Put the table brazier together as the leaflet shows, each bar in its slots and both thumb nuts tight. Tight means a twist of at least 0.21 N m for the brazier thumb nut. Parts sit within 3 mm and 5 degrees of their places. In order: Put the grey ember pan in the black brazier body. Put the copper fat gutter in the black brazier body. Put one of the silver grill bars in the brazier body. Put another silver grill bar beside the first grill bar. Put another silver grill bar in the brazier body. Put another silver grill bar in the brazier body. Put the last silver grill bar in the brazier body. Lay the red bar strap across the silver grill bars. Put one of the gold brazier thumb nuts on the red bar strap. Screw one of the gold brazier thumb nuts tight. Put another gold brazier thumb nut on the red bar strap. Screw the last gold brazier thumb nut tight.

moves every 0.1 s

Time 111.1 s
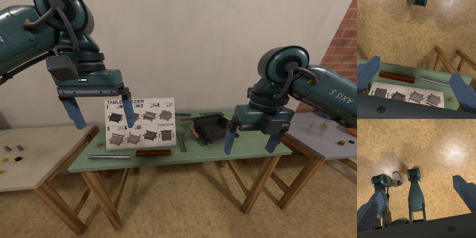C528 R545557312500600500600500504110e608535289 L451536313500600501400500495110e391516284

hold
B502501499
B506505497
B511509493
B517514489
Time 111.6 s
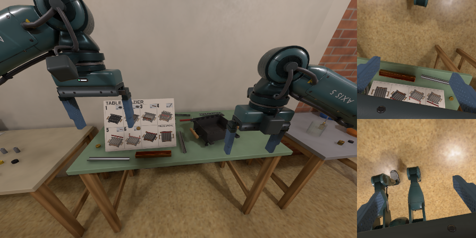C528 R545557312500600500600500504110e608535289 L451536313500600501400500495110e391516283

B523518486
B529522484
B534525481
B537529478
B540531476
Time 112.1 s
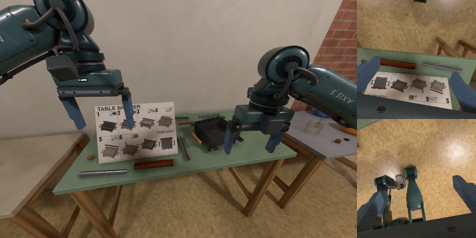C528 R545557312500600500600500504110e609535288 L451536313500600501400500495110e392516281

B544533475
B546535473
B548536472
B548536472
B548536472
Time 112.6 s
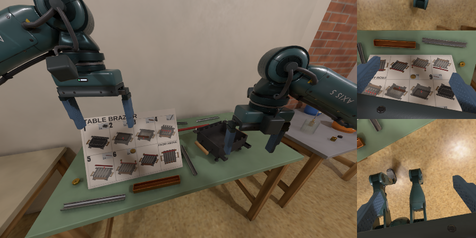C528 R545557312500600500600500504110e610535288 L451536313500600501400500495110e392516281

B547536472
B546535473
B544533474
B541531476
B538528478
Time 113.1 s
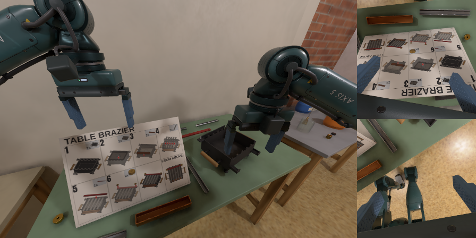C528 R545557312500600500600500504110e609535288 L451536313500600501400500495110e392516281

B533525481
B528522483
B523519486
B518514489
B513510493
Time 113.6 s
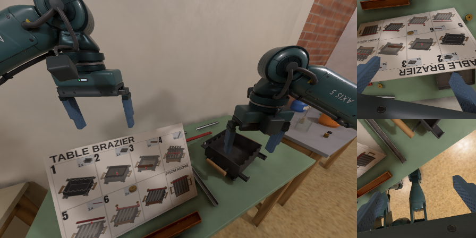C528 R545557312500600500600500504110e609535288 L451536313501600501400501495110e391516283

B507505496
hold
hold
hold
hold
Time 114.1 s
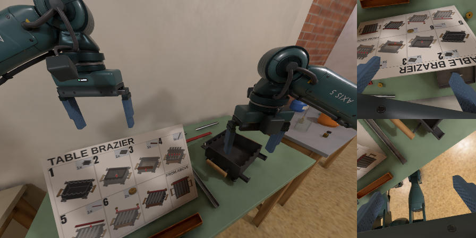C528 R545557312500600500600500504110e608535289 L451536313500600501400500495110e391516284

hold
L498489501500496500460e501490496
L493481504500491500460e500481490
L480489510500485500460e492481482
L467505517500480500460e485487477
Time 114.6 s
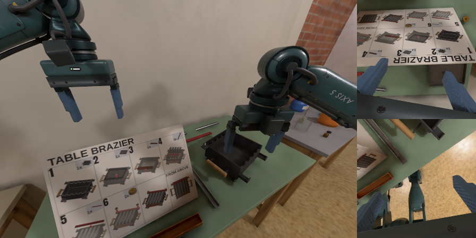C528 R545557312500600500600500504110e608535289 L445532316500600501402500478082e389510280

L462519520500477500463e482492475
L462527519500474500500e484496478
L464530518500472501500e485504484
L464531518500470501500e487512491
L465531518500470500500e488515494
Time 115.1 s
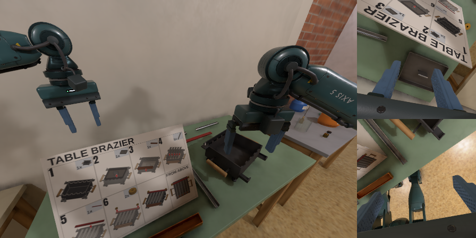C528 R545557312500600500600500504110e608535289 L425547326500600500426500433050e381510270

L466531518500470500500e489514495
L467530517501470501500
L468529517501470501500
L467530517500470501500
L466530517500470501500
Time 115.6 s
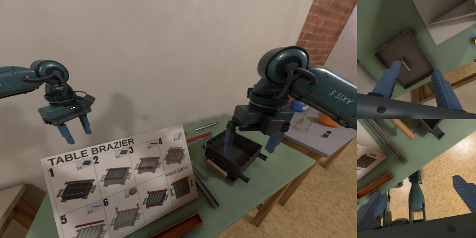C528 R545557312500600500600500504110e608535289 L407563336500600499474499403050e376518269

L467531517501470500500
L467533517501470500500
L469537516500472501500
L473540514500473501500
L479543511501475501500
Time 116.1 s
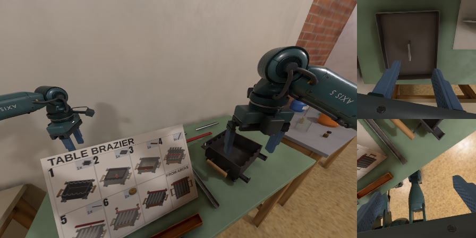C528 R545557312500600500600500504110e608535289 L391583344500600499528499404050e376526271

L485544508501479500500
L492539504501484500500
L497529502501489500500
L499515500500494500500
hold
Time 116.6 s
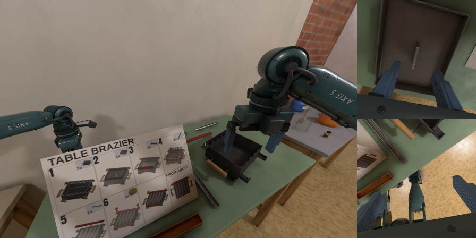C528 R545557312500600500600500504110e608535289 L387599346500600500549499413050e376532273

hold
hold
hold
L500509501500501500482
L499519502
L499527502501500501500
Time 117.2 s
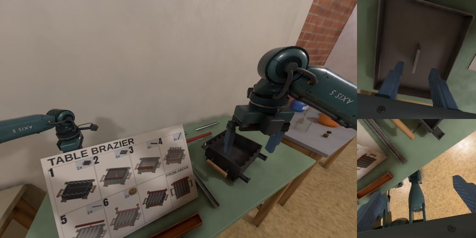C528 R545557312500600500600500504110e608535289 L387604347500600500548500412036e376534274

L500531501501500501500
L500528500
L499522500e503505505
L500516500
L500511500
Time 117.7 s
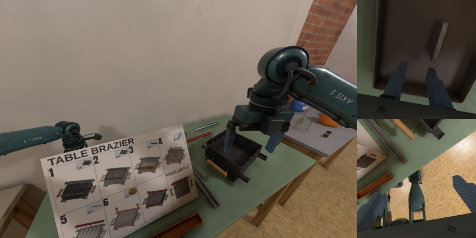C528 R545557312500600500600500504110e608535289 L387616347499600500548501412032e377538276

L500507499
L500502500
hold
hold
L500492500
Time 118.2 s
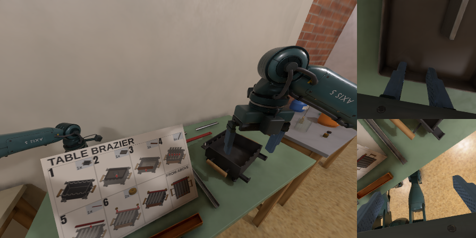C528 R545557312500600500600500504110e608535289 L387617347499600500548501412032e377539276

L501483500
L504471501500500499500
L509464502499500499518
L523466506499499500500
L537474508500499500500
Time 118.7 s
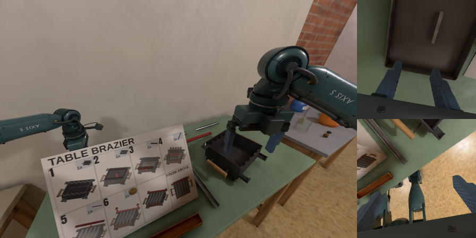C528 R545557312500600500600500504110e608535289 L394601349500600500549500413049e378533276

L537485508500499500500
L527493505
L514498503
hold
hold
hold
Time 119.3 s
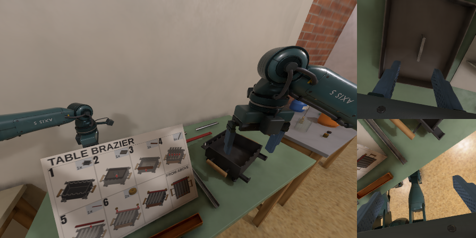C528 R545557312500600500600500504110e608535289 L404598350500600500549500413050e381531280

L506507502500500500482
L512516503
L512526503
L508532502e506509507
L504531501
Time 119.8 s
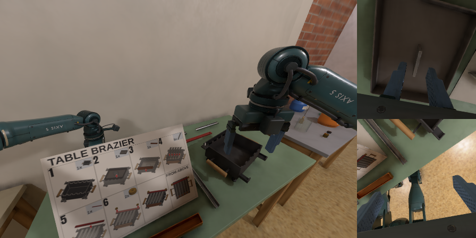C528 R545557312500600500600500504110e608535289 L408608352500600500549500413032e384535284

L502524500
L500517500
L499512500
L500507500
hold
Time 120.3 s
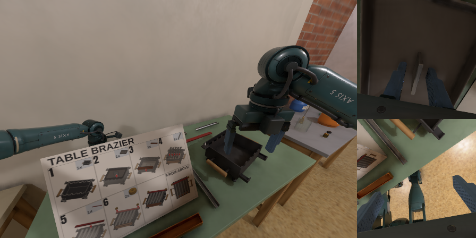C528 R545557312500600500600500504110e608535289 L409617352500600500549500413032e385538285

hold
hold
L500500500500500500468
hold
hold
hold
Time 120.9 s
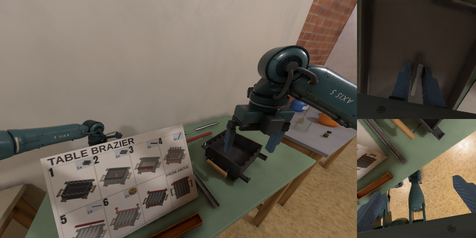C528 R545557312500600500600500504110e608535289 L409617352500600500549500413014e385538285

hold
hold
hold
hold
R501495500500502500500 L500495500
R502485499500507500500e501487497 L500488500
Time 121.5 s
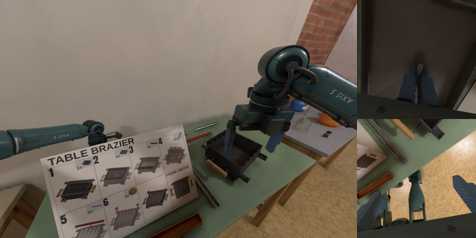C528 R545556312500600500600500503110e608535289 L409617352500600500549500413006e385538285

R509479494500514500500e507480489 L500475501
R521479487500521500500e516481478 L501462501
R530484484500526500500e522485469 L501450500
R533489482500528500500e524491465 L501445500
R533493481500527500500e523494462 L501444500
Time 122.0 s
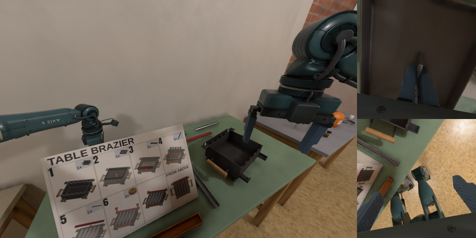C528 R557547305500600500593500464110e616526276 L409597352500600500549500413006e384530282

R533494482500525500500e521494460 L502445500
R529498484500521500500e517499465 L503445499
R522504488500516499500e512503474 L505444499501501500500
R513506493500509499500 L507445498501503500500
R505503497 L509446497500504500500
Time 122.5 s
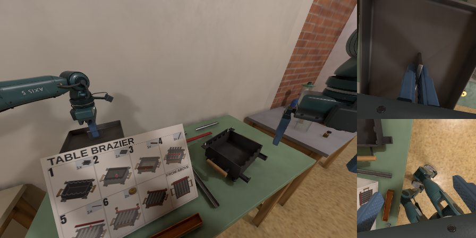C528 R570547298500600500576500435110e624526260 L411568351500600500547500412006e385519280

L513448495500505500500
R501500500500500500500 L520451492500506500500
L529459489500507500500e512479499
L539470485500507500500
L545478482500507500500
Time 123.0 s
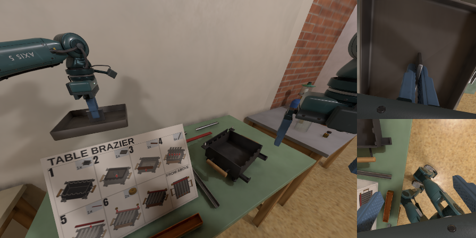C528 R570547298500600500575500434110e625526260 L424545345500600500537500407006e391508280

L547482481500507500500
L548483481500507500500
L548483480500507500500
L548484480500506500500e519485504
L547485481500506500500e521485503
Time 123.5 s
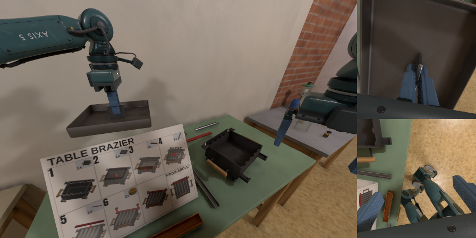C528 R570548298500600500575500434110e625526260 L450537335500600500525500403006e400502283

R500500499 L541492484500505499500e519489504
L529503488500503499500
L516507493500502500500
hold
L501499499
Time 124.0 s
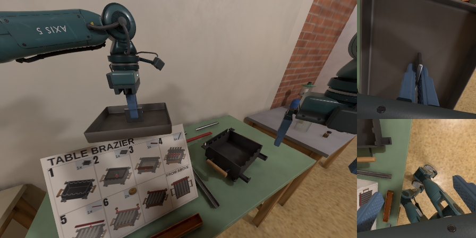C528 R570547298500600500575500434110e625526260 L463537329500600500519500402006e406499285

hold
L500498500
hold
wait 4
B500498502
B500495504
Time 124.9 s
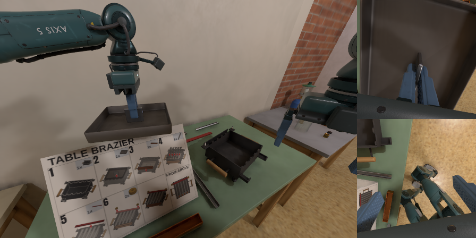C528 R570547298500600500575500434110e625526260 L463537329500600500519500402006e406499285

B500492506
B500490508
B500488510
B500486511
B500483513
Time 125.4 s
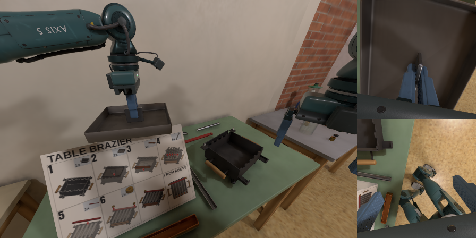C528 R570547298500600500575500434110e624526259 L463537329500600500519500402006e405499285

B500481515
B500479517
B500477518
B501475520
B501473522
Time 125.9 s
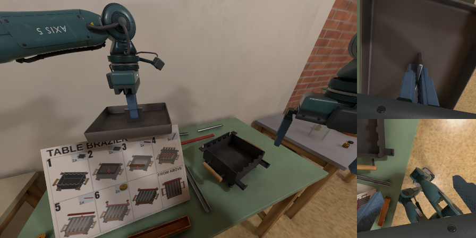C528 R570547298500600500575500434110e624526259 L463537329500600500519500402006e405499285

R501500500 B501471523
B500469524
B501468526
B501467527
B501465528
